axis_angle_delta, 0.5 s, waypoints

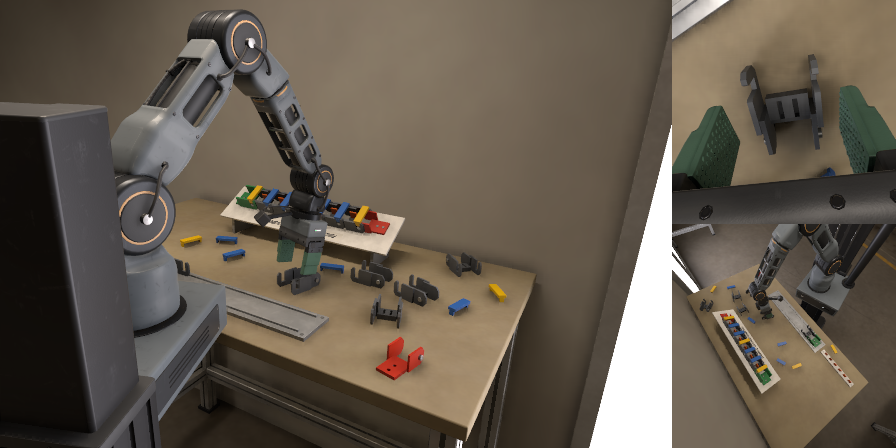R 400 -183 61, -16 13 -98, 64 77 0, 75. Base. Camera -558 -397 489, 94 13 -33, 15 -99 3

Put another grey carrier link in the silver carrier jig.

position: -0.1 0.1 -3.0; rotation: -0.36 -0.19 0.91 0.2; gripper: 3.5
base: 0.0 0.0 0.0
